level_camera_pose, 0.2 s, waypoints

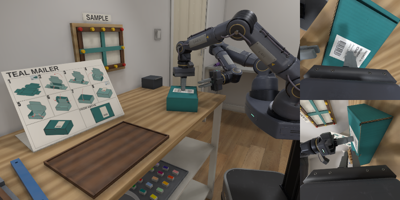R 276 273 1064, -95 15 -28, 17 98 -4, 12. L 180 296 1067, 0 100 0, -99 0 -14, 0. Base. Camera 380, -1 32 95, 100 2 0
R569568516405515472517598496012 L545574517500600500401500486000 B500500500

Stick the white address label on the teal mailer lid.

R569568516405515472517599496012
